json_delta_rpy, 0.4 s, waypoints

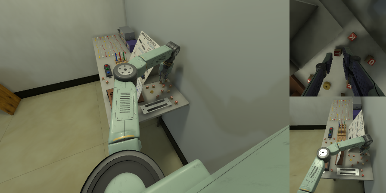R 756 -416 832, 15 5 -99, -69 -71 -14, 24. Base. Camera 227 -32 1345, 61 -27 -75, -41 -91 0

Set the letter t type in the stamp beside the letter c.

{"arm": {"position": {"x": 4.1, "y": 0.5, "z": -23.1}, "rotation": {"roll": -0.7, "pitch": -0.3, "yaw": -0.5}}}
